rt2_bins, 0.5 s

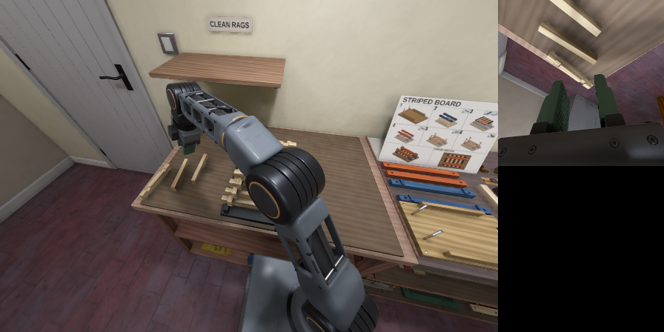R 399 479 1021, 3 29 -96, -67 -70 -24, 32. Base. Camera 17 182 1398, 66 13 -74, 20 -98 0

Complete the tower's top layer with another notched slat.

0 105 211 90 146 98 191 167 128 128 128
